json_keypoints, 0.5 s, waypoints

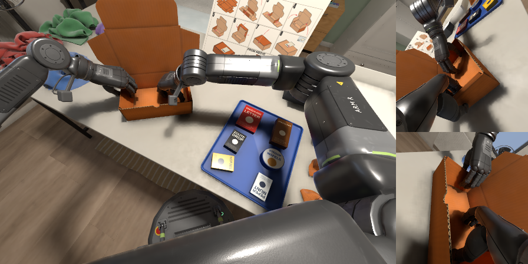R 548 -20 797, 15 -10 -98, 63 78 1, 68, tips 13 5 124, 20 89 125, 4 87 125, -13 89 122, -27 89 109. L 576 151 820, 24 -2 -97, 3 100 -1, 15, tips 15 -34 123, 21 -64 125, 4 -63 125, -13 -63 122, -28 -60 109. Base. Camera 142 -16 1246, 46 -14 -88, -22 -97 4
{"right": {"points": [530.0, -8.2, 915.3, 519.9, -54.7, 796.6, 575.2, 13.9, 797.8], "thumb": [13.2, 4.9, 124.0], "index": [20.3, 88.7, 124.7], "middle": [3.8, 87.4, 125.3], "ring": [-12.6, 89.0, 121.6], "little": [-27.3, 88.9, 109.3]}, "left": {"points": [547.0, 153.7, 936.9, 576.1, 168.7, 820.1, 575.2, 133.9, 820.6], "thumb": [14.7, -34.0, 123.5], "index": [20.7, -64.2, 125.4], "middle": [4.2, -63.4, 124.8], "ring": [-12.7, -62.9, 121.6], "little": [-28.0, -60.4, 109.4]}, "base": [0.0, 0.0, 0.000]}

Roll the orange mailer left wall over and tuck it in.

{"right": {"points": [530.8, -11.1, 901.4, 519.7, -57.5, 783.2, 573.6, 9.4, 783.1], "thumb": [14.6, 6.5, 124.8], "index": [21.4, 87.3, 125.9], "middle": [3.8, 87.6, 125.3], "little": [-27.5, 90.3, 108.5]}, "left": {"points": [547.7, 156.1, 936.1, 576.6, 163.8, 819.4, 576.1, 143.8, 819.7], "thumb": [17.7, -59.7, 113.3], "index": [20.4, -48.7, 120.4], "middle": [4.5, -51.6, 120.4], "ring": [-12.6, -59.3, 120.6], "little": [-27.8, -61.3, 109.4]}, "base": [0.1, 0.2, 0.000]}
